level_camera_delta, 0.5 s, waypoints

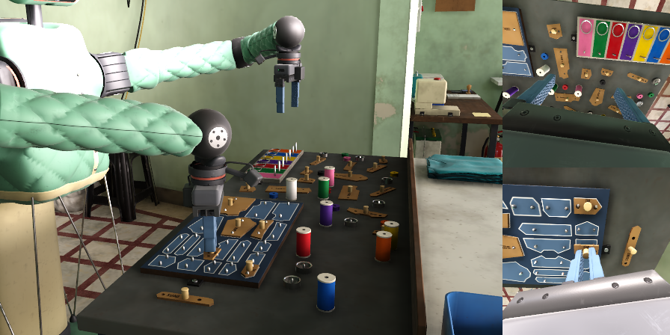R -80 388 876, 0 100 0, -1 0 -100, 11. L 105 222 1475, 0 100 0, 41 0 91, 110. Camera 1250, 0 27 96, 100 1 0

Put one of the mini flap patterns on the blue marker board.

R501517500500500500489 L500500500500500500500
